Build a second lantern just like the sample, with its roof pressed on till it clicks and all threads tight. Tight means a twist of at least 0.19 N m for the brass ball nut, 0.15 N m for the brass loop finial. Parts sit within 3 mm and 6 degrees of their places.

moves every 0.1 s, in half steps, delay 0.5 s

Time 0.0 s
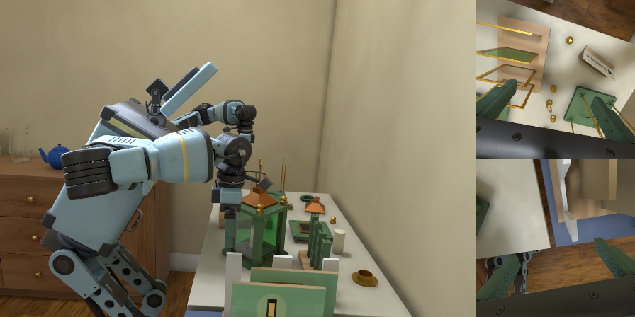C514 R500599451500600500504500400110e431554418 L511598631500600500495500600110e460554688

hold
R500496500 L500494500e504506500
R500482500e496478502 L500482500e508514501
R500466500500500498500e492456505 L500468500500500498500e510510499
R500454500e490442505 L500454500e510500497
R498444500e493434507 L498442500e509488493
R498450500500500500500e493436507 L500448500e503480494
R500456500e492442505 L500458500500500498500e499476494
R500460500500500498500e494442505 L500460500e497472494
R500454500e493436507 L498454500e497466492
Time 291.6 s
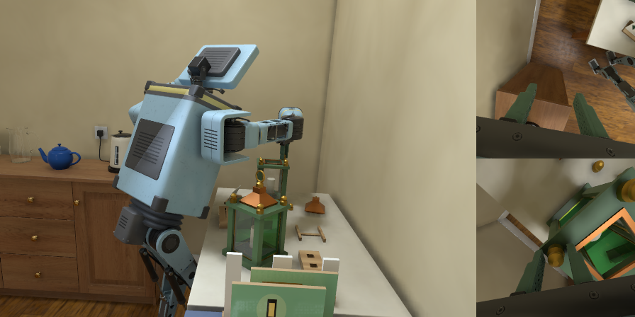C514 R564605692500600501466500406033e559555615 L457564748499600500502500400055e389537726

R500502500500386500500e498498500
R498500500500386500500
R500498500500384500500
R500502500498386500500
R500500500500386500500e500496502
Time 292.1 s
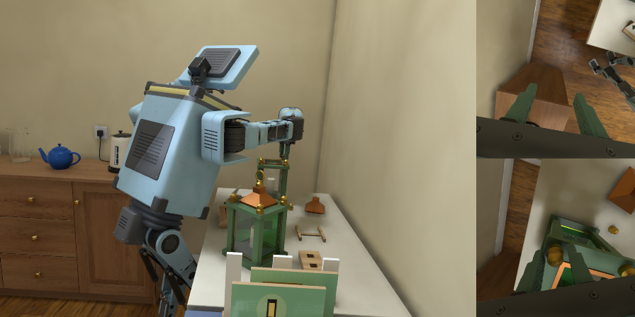C514 R564605692500600501558501418033e559555614 L457564748500600500502500400055e389538726

R500500500500386500500
R502500500500384500500
R500500500500386500500
R500500500500386500500e500496498
R500500500500386500500
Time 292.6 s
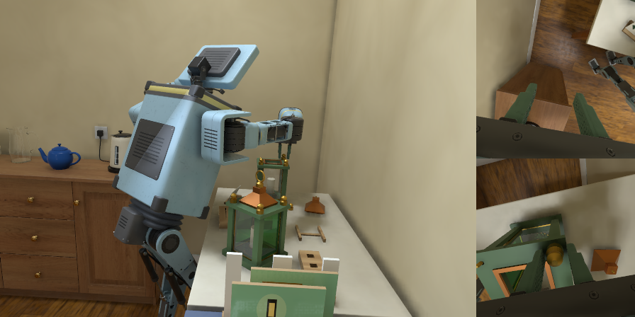C514 R564605692499600500598501521033e559555615 L457564748499600500502500400055e389537726

R500498500500384500500
R500500500500386500500
R500500500502396500500e504496498
R500500500500416500487
R500500500500472500500
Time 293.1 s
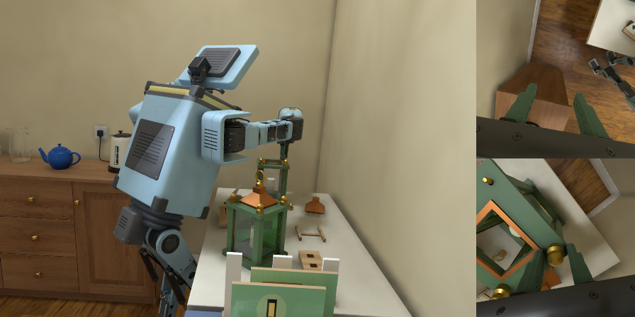C514 R564605692500600500529500596033e559554615 L457564748499600500502500400055e389537726

R498500500500534500500
R500500498500580500500
R500500498500604500500e502498498
R500500498500614500500
R500500500500616500500
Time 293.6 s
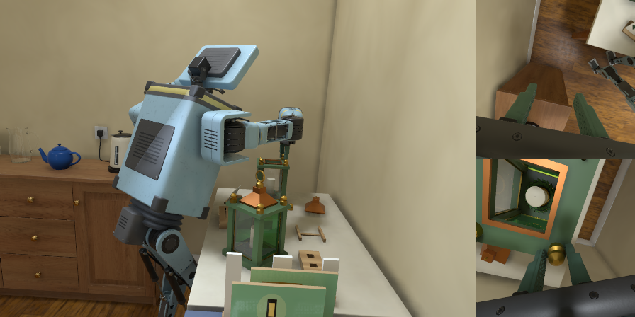C514 R564605692500600500455500589024e559554615 L457564748499600500502500400055e389538726

R500500500500616500500e500498498
R500500500500614500500
R500500500500614500500
R500500500500614500500
R500500500500614500500e500496500
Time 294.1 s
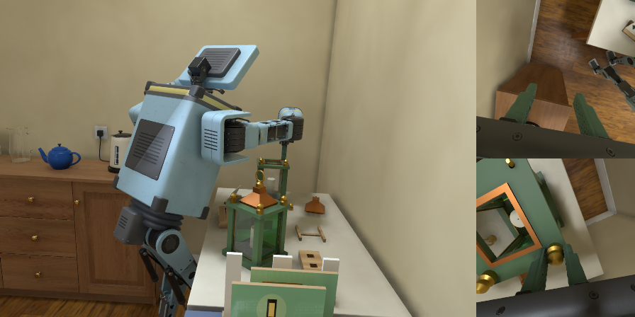C514 R564605692500600500534500594024e559555615 L457564748499600500502500400055e389538726

R500500500500616500500
R502500500500616500500
R502500500500614500500e500498500
R502500500500614500500
R502500500500616500500
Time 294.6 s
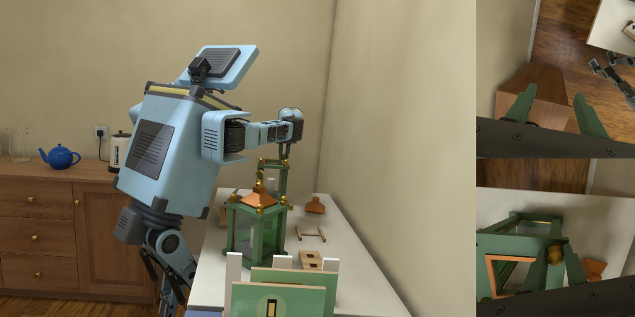C514 R564605692500600500600500506024e559555615 L457564748499600500502500400055e389538726

R502500500500616500500e500498500
R502500500500614498500
R502500500500614498500
R504500500500614500500e500498502
R504500500500616500500
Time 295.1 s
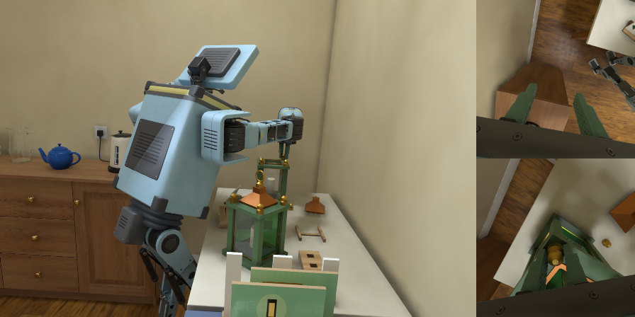C514 R564605692499600500562501422024e559555615 L457564748499600500502500400055e389537726

R504500500500614498500
R504500498500604498500e502496498
R502500498500584500510
R502500498500526500509
R502500498500464500500
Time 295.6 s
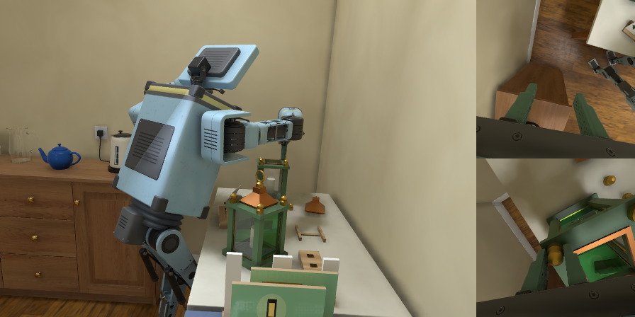C514 R564605692499600501461500408024e559555615 L457564748499600500502500400055e389537726

R502500498500416498500
R502500498500390498500
R502500498500382500500e502496498
R500500500500384500500
R500498502500386500500
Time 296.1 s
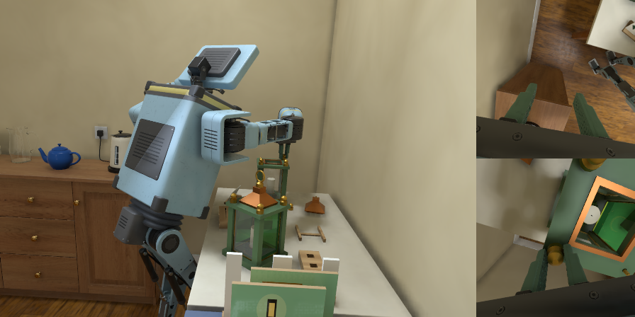C514 R564605692499600501419500441024e559555615 L457564748499600500502500400055e389538726

R498500500498386500500
R500500500500386500500e500496500
R500500500500386500500
R500500500500386500500
R498502500500386500500
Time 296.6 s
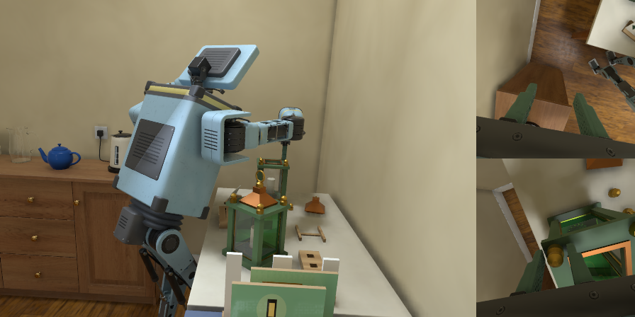C514 R564605692500600501510501401033e559555614 L457564748499600500502500400055e389538726

R500500500500386500500e500496500
R502500500500386500500
R500498500500386500500
R500500500500382500500
R500500500500380500500e500496500
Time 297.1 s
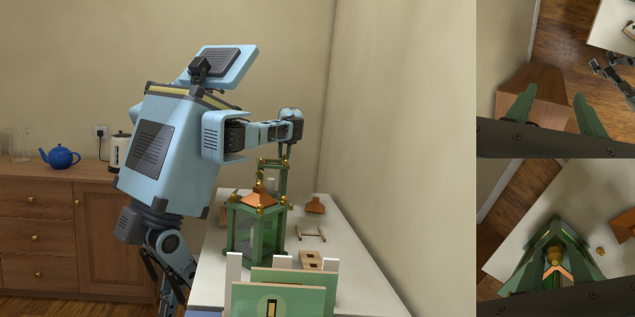C514 R564605692499600501592501461033e559555614 L457564748499600500502500400055e389538726

R500502500500380498500
R500500500500380498500
R500500500500380500500
R500500500500380500500e500496500
R500500500500380500500
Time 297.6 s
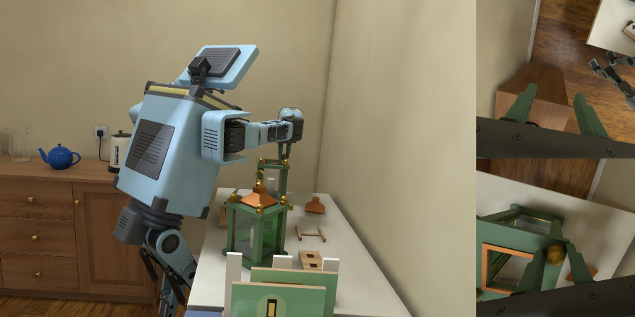C514 R564605692499600501584500554033e559555615 L457564748499600500502500400055e389538726

R500498500500380500500
R500502500500380500500
R500500500500386500500e500496500
R500500500500398500500
R500498500500426500500
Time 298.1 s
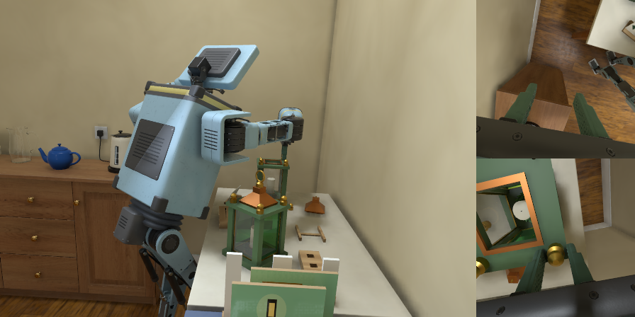C514 R564605692500600500478500597033e559554615 L457564748500600500502500400055e389537726

R500500500500464500500
hold
hold
R500500500500526500467
R500500500500556500500
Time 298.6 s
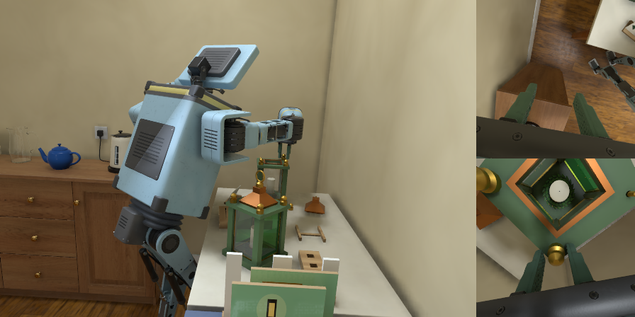C514 R564605692500600500408500538033e559555615 L457564748499600500502500400055e389537726

R500500500500580500500e500496500
R500500500500596500500
R500500500500602500500
R500502500500604500500
R500502498500606500500e502496500
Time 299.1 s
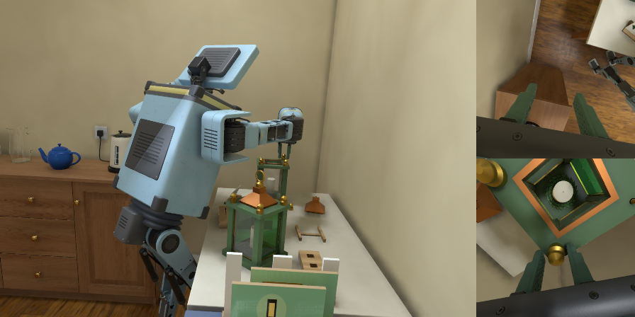C514 R564605692500600500415500552033e559555615 L457564748499600500502500400055e389537726

R500502500500606500500
R500502500500606500500
R500502500500604500500
R500502500500604500500e500498500
R500502500500606500500
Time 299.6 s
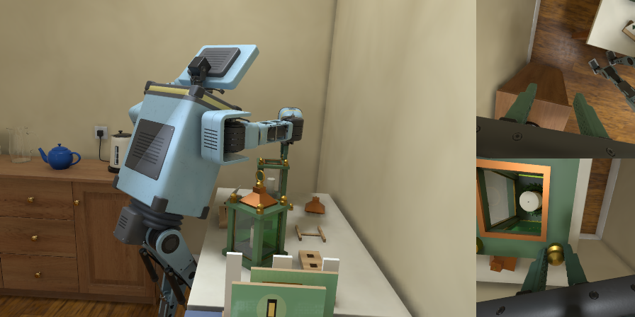C514 R564605692500600501491499600024e559555615 L457564748499600500502500400055e389538726

R500502500500606500500
R502500500500606500500
R502500500500604500500e500496498
R502500500500606500500
R502500500500606500500
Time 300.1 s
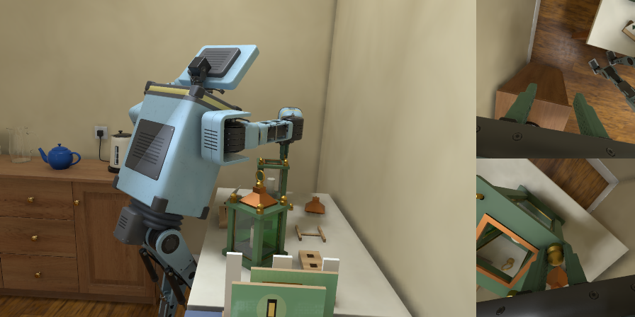C514 R564605692500600500571500570024e559555615 L457564748499600500502500400055e389538726

R502500500500606500500
R502500500500604500500e500496500
R502500500500604500500
R502500500502598500500
R502500500502590500500
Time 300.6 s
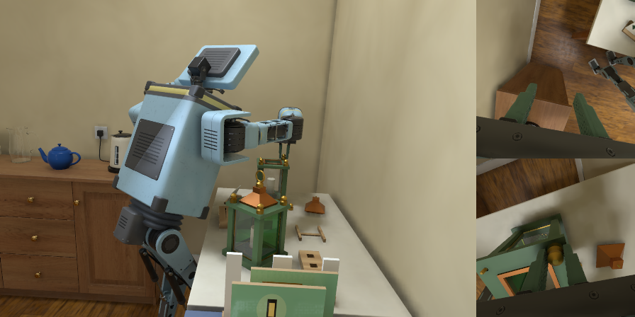C514 R564605692500600500595500470024e559555615 L457564748499600500502500400055e389538726

R502500500500576500500e500496500
R502500500500562500500
R502500500500556500500
R502500500500554500500
R502500500500554500500
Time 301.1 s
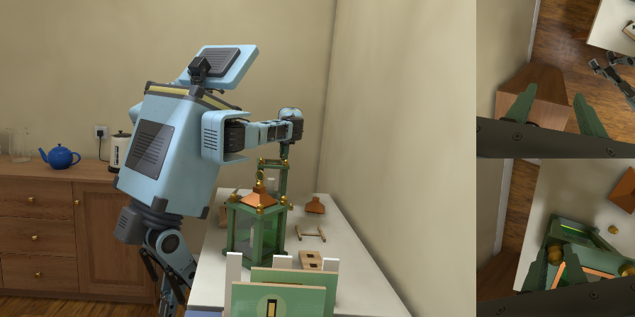C514 R564605692500600501534501406024e559555615 L457564748499600500502500400055e389538726

R502500500500554500500
R502500500500554498500e500494498
R502500500500554498500
R502500500500554500500
R502500500500554500500
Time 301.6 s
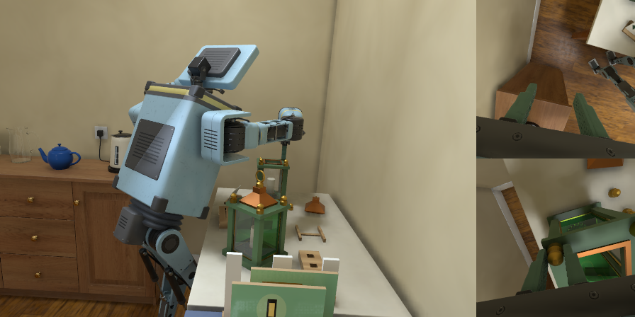C514 R564605692499600501481500402024e559555615 L457564748499600500502500400055e389538726

R502500500500554500500
R502500500500552500500
R502500500500540500500
R502500500500526500500
R502500500500520498500e500492500
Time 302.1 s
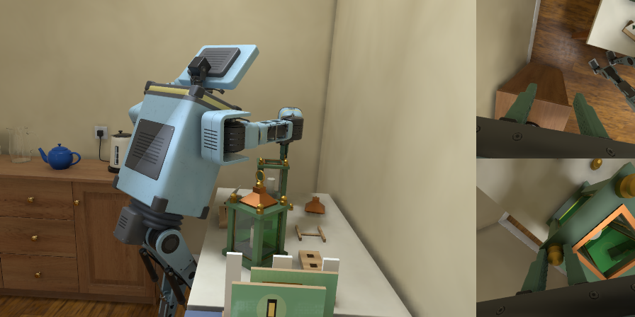C514 R564605692500600501436500423024e559555615 L457564748499600500502500400055e389538726

R500500500500518498500
R500500500500518500500
R500500500500518500500
R500500500500498500500
hold
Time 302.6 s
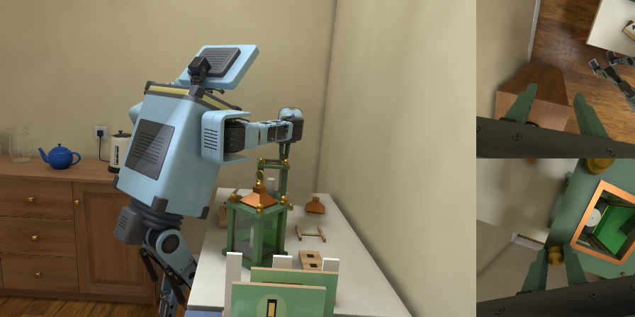C514 R564605692500600500415500447024e559555615 L457564748499600500502500400055e389538726

hold
hold
hold
R500500500500520500500
R500500500500536500500
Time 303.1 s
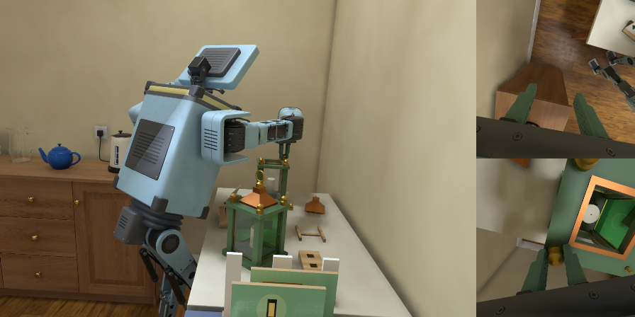C514 R564605691500600500411500454023e559554615 L457564748499600500502500400055e389538726

R500500500500528500500
hold
hold
hold
hold
Re500488500
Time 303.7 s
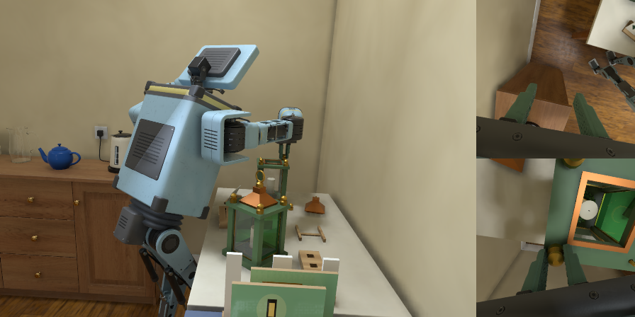C514 R564605691500600500405500467023e559555615 L457564748499600500502500400055e389538726

Re498476500
Re496466502
Re496466500
Re494468503
Re492466503
Re488466505
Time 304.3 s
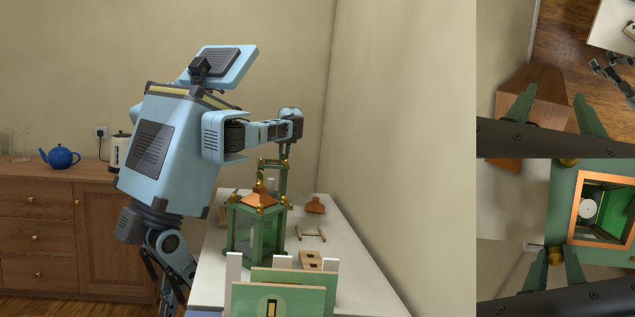C514 R564605691500600500405500469023e559552615 L457564748499600500502500400055e389537726

Re488470505
Re486468503
Re483466508
R502500500500516498500
R502500500500538498500
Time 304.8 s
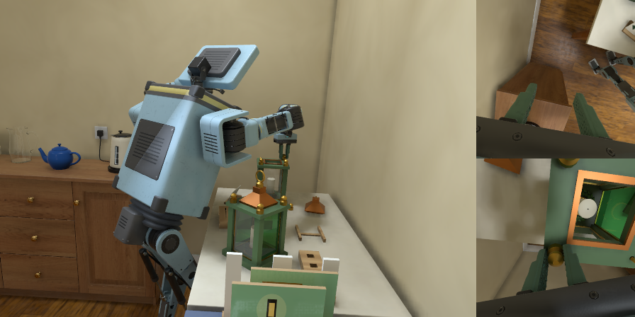C514 R564605691500600500405500469023e558545615 L457564748499600500502500400055e389538726

R500500500500546500500e481474510
R498502500500542500500e460454522
R502500502500538500500e448452527
R506498501500530500500e458470522
R506498503500516500500 Le500500500
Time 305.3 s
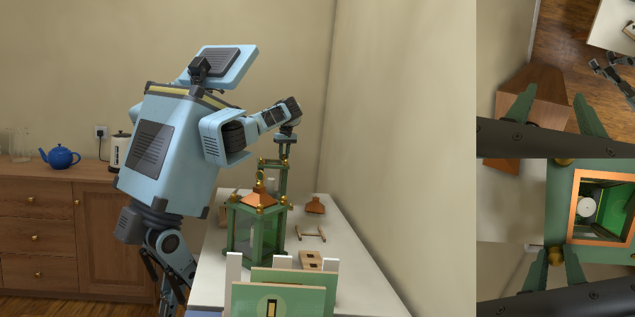C514 R564605692500600500403500477023e554537616 L457564748499600500502500400055e389537726

hold
hold
hold
hold
R500500500500500500500
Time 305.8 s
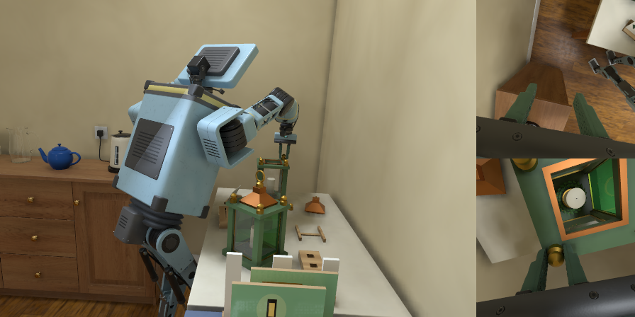C514 R564605692499600499400499509024e545529621 L457563748500600500502500400055e389536726

hold
hold
hold
R502500500500500500512
hold
hold
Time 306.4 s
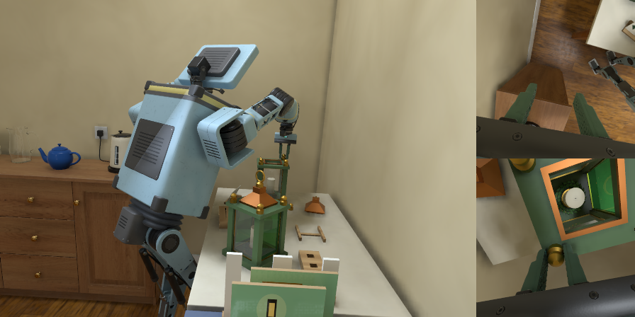C514 R564605692499600500400499510024e545529621 L457564748500600500502500400055e389537726

R498502500
hold
hold
hold
R500500500502478498497e511502493
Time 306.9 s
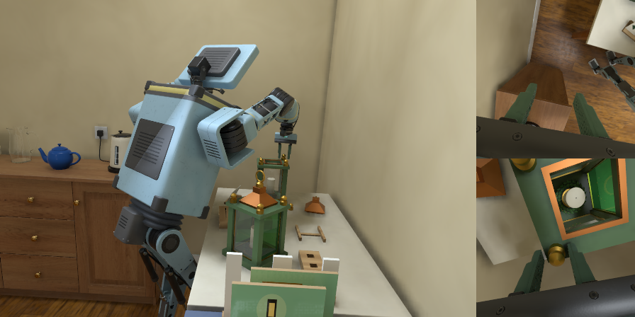C514 R564605692499600500401499510036e545529621 L457564748499600500502500400055e389537726

R500498502502452496500e525514486 Le502504502
R500498500500424498500e537532485
R502496502500406500500
R502506498500398502500
R500500500500396500500
R500500500500404500500
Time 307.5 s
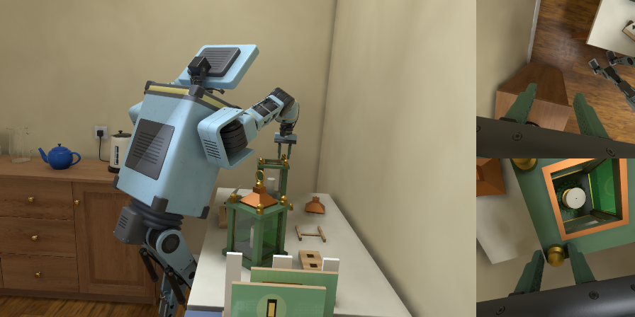C514 R564606692499600500400499504032e546529620 L457564748500600500502500400055e389538726

R498500500498420500500
R500500500500452500500
R500502500500482500500
hold
hold
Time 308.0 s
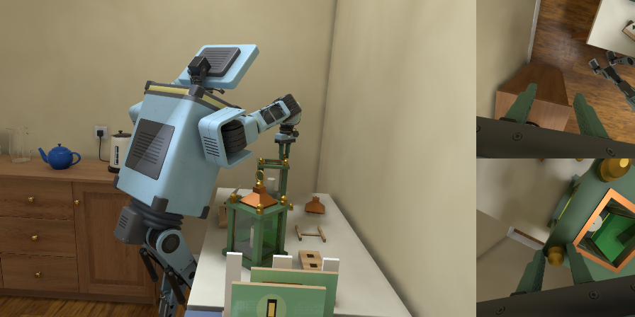C514 R564605692500600500438501422033e553536617 L457564748499600500502500400055e389538726

R500500500500502500467
hold
hold
hold
R500500500500502500500
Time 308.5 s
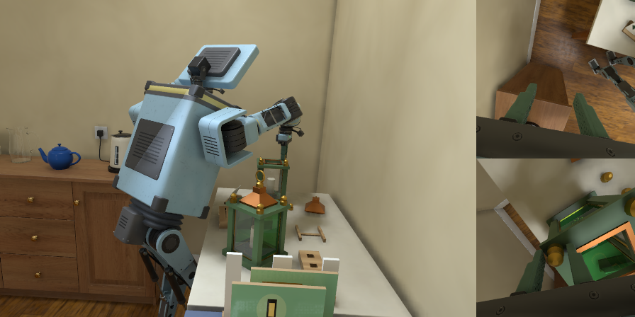C514 R564605692501600500464500407033e554537616 L457564748499600500502500400055e389538726

R500500500500514500500
R500500500500526500500
R500500500500520500500
hold
hold
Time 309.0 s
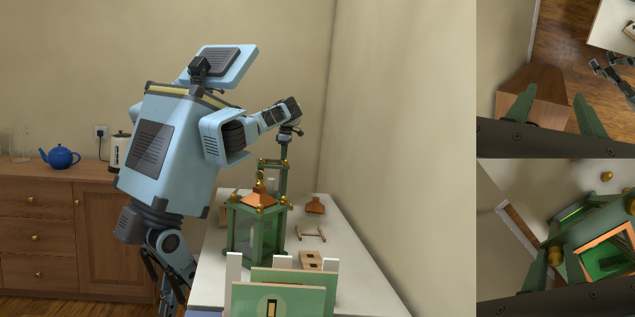C514 R564605692501600500463501407024e554537616 L457564748499600500502500400055e389538726

hold
hold
R500500500500512500500
R500500500500522500500e496494500
R500500500500518500500
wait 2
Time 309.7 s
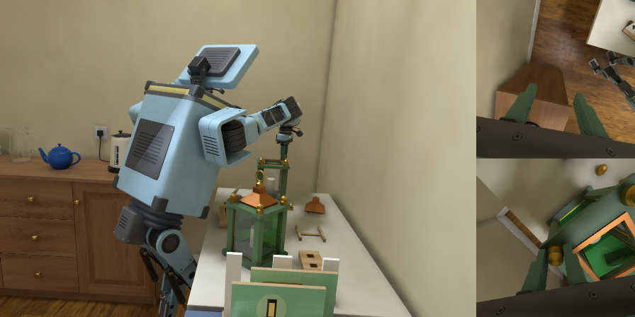C514 R564605692500600500452500412023e554537617 L457564748499600500502500400055e389538726

hold
hold
R500500500500512500500
R500500500500520500500
R500500500500516500500
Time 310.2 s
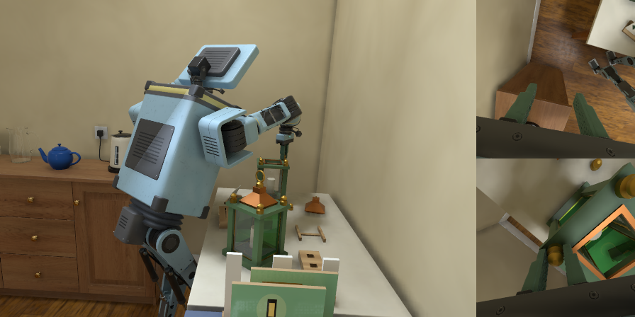C514 R564605692500600500443500418023e553536617 L457564748499600500502500400055e389538726

hold
hold
hold
hold
R500500500500502500512
hold
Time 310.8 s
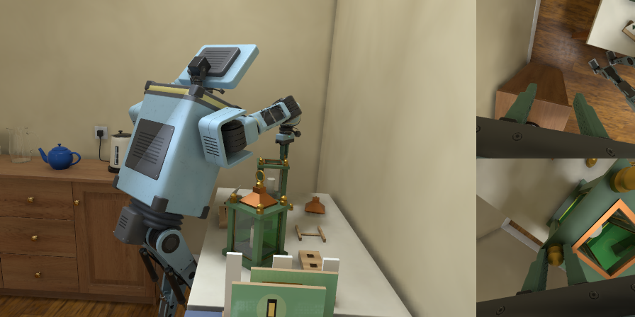C514 R564605692500600500436500423023e553536617 L457564748499600500502500400055e389538726

hold
hold
hold
hold
R500486500
R500470500
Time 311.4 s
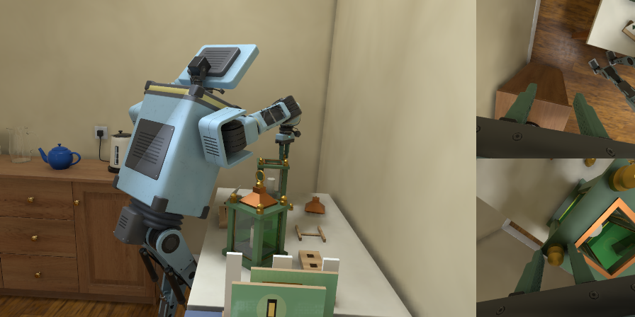C514 R564605692500600500436500424035e553536617 L457564748499600500502500400055e389538726

R500450500500498500500
R502440496500492500500e493466491
R504450482500472500500
R505472465500450500508
R508490455500434500500
R508498451498426500500e534488453
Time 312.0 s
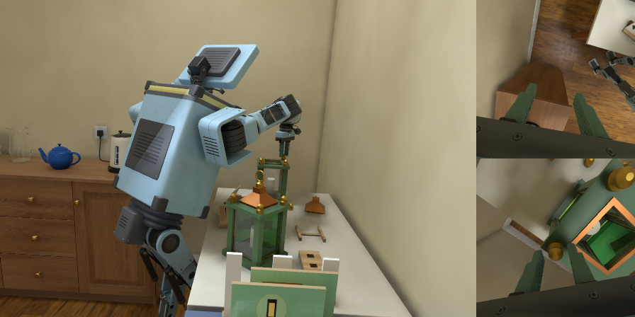C514 R564600692500600500436500423035e553534616 L457564748499600500502500400055e389538726

R507502449498422502500e532490451
R506502451500422502500e531490449
R507506449498422500500
R507500449500422500500
R507504449498422502500
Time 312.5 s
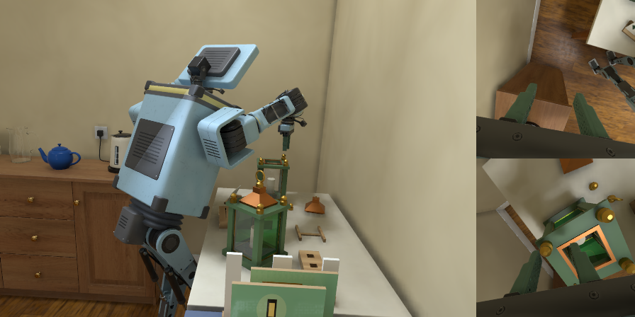C514 R565592684501600501471501404043e557528609 L457564748499600500502500400055e389538726

R507502449500422500500e526502451
R507504449500422500500e524502450
R507504449498422500500e522508454
R507506449498422500500e522512452
R507512449500422500500e521514448
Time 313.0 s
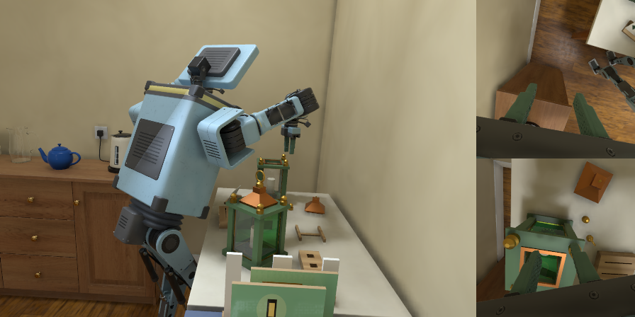C514 R567593669500600501549501413043e568527593 L457564748499600500502500400055e390538726

R508526451500424502500e520520454
R506552451498426500500e520530458
R506576457498436500500e519542466
R505594469500450500500e516546480
R504608480500468500500e512548497
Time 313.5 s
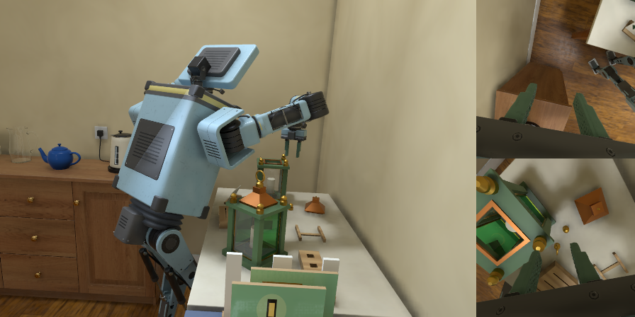C514 R569594655500600501595500468043e574529579 L457564748500600500502500400055e389538726

R501610488500484500500e509552509
R500602498e505548516
R500604498500498500500e504554520
R500586500e501544516
R500568500e499534514
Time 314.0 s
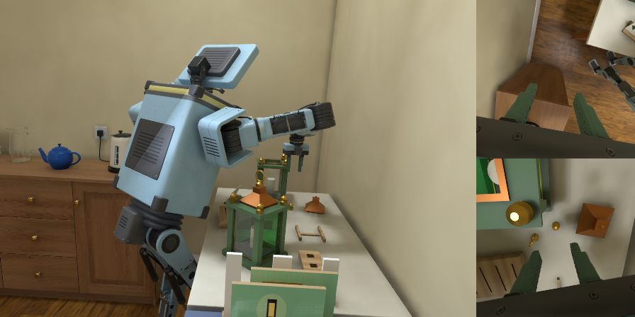C514 R571616645500600500598500520043e578540572 L457564748499600500502500400055e390538726

R500548500e499524512
R500528502
R500512500
hold
R500500500
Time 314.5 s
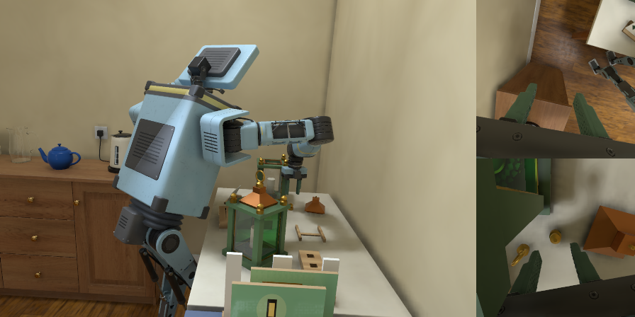C514 R571641645500600500597500523043e579552576 L457564748499600500502500400055e390538726

hold
hold
R500512500
R500526500
R500542500
R500550500
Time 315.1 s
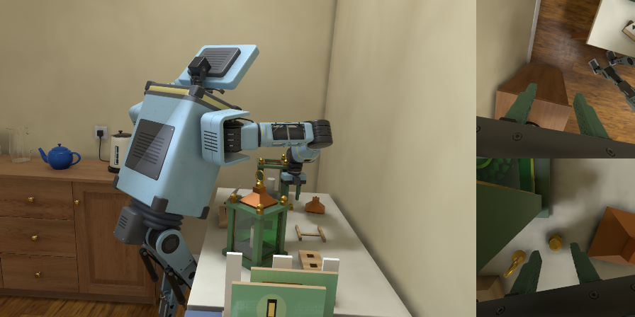C514 R571645645500600501597500523043e579554577 L457564748499600500502500400055e390538726

R500542498
R500526500
R500512500500500500500
hold
hold
